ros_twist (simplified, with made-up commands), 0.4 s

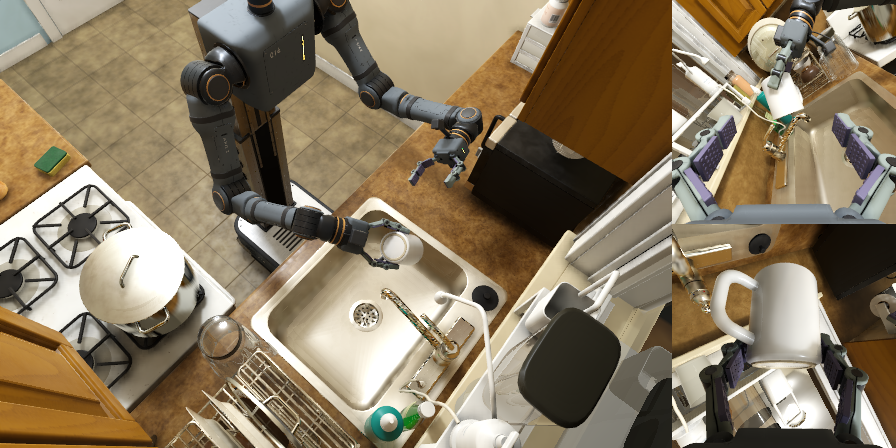R 659 -181 1210, 76 53 -36, -34 81 48, 75. L 611 4 1227, 12 -99 -8, -76 -4 -65, 106. Camera 826 -609 2156, -30 35 -89, 75 66 1

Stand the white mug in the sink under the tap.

right_twist: {linear: {x: -0.019, y: 0.094, z: 0.039}, angular: {x: 0.27, y: -0.19, z: 0.13}}
right_gripper: {position: 0.065}
left_twist: {linear: {x: 0.054, y: -0.099, z: 0.008}, angular: {x: -0.03, y: 0.60, z: -0.02}}
left_gripper: {position: 0.106}
